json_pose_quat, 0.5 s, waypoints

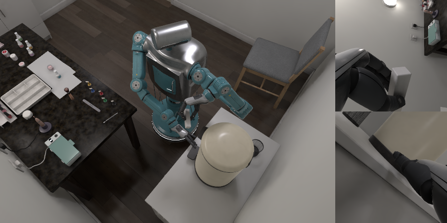R 349 361 814, 10 50 -86, 18 84 51, 33, tips 56 104 74, 26 141 100, 4 163 89. L 402 368 1248, 60 13 -79, -58 76 -31, 18, tips 14 -27 125, 20 -62 124, 4 -58 126. Camera 868 643 2246, -37 -32 -87, -64 77 -1
{"right": {"position": [0.349, 0.361, 0.814], "rotation": [0.026, 0.101, 0.959, 0.265], "gripper": 0.033, "thumb": [0.056, 0.104, 0.074], "index": [0.026, 0.141, 0.100], "middle": [0.004, 0.163, 0.089]}, "left": {"position": [0.402, 0.368, 1.248], "rotation": [0.321, -0.346, 0.880, -0.050], "gripper": 0.018, "thumb": [0.014, -0.027, 0.125], "index": [0.020, -0.062, 0.124], "middle": [0.004, -0.058, 0.126]}}

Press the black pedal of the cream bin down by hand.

{"right": {"position": [0.350, 0.360, 0.791], "rotation": [0.025, 0.103, 0.962, 0.251], "gripper": 0.019, "index": [0.027, 0.144, 0.096], "middle": [0.005, 0.149, 0.107]}, "left": {"position": [0.403, 0.369, 1.247], "gripper": 0.003, "thumb": [0.013, -0.033, 0.123], "middle": [0.005, -0.051, 0.124]}}
